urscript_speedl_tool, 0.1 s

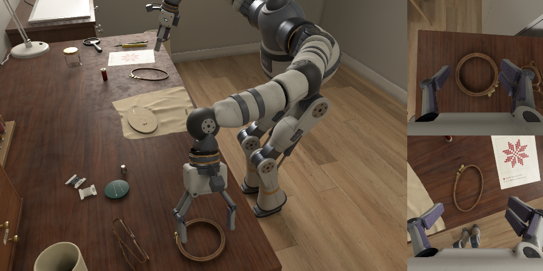R -180 499 1220, -34 94 2, 5 0 100, 120. L 8 578 397, 4 88 -48, -95 -12 -30, 99. Camera 627, 0 62 78, 100 0 0

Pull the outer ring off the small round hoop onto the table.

speedl(in_tool([0.000, 0.000, 0.000, 0.00, 0.00, 0.00]), a=5) # right
rq_move(0) # right
speedl(in_tool([-0.033, -0.021, 0.046, 0.00, 0.00, 0.00]), a=5) # left
rq_move(45) # left
